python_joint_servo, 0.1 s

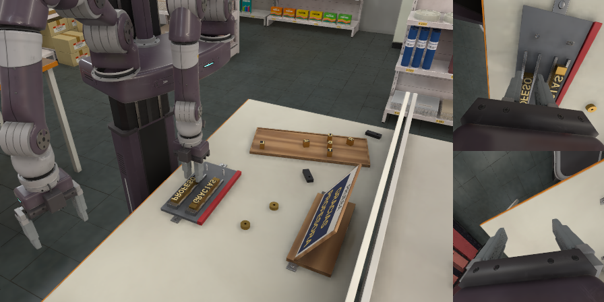R joints 55 45 12 99 0 24 -55, 294 -521 173, -1 1 -100, 0 100 1, 94. L joints -58 52 35 87 -1 6 -16, 246 -105 45, 0 1 -100, 96 27 0, 29. Torso joints 889. Base. Camera 945 -686 751, -57 59 -57, 73 69 -2
right.servo_j([0.957, 0.784, 0.212, 1.729, -0.002, 0.423, -0.955])
right.gripper.move(0.094)
left.servo_j([-1.007, 0.903, 0.613, 1.522, -0.014, 0.110, -0.273])
left.gripper.move(0.029)
torso.move(0.889)
base.move(0.000, 0.000, 0.000)

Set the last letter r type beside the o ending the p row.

right.servo_j([0.956, 0.783, 0.212, 1.730, -0.003, 0.423, -0.954])
left.servo_j([-0.986, 0.846, 0.619, 1.570, -0.013, 0.115, -0.300])
